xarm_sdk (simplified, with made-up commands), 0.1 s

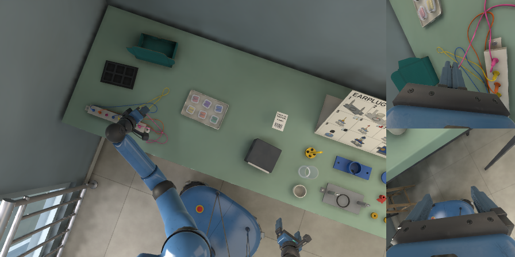R 298 -183 766, 48 7 -87, -2 -99 -10, 94. L 362 641 889, 63 -2 -78, -74 27 -61, 6. Base. Camera 303 349 2245, 8 6 -99, 57 -82 0
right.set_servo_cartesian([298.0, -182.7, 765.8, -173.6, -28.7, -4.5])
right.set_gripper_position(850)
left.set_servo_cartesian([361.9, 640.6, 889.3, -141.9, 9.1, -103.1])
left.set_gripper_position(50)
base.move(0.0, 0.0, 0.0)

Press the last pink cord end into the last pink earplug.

left.set_servo_cartesian([344.1, 688.1, 887.9, -146.0, 21.0, -111.2])
left.set_gripper_position(2)
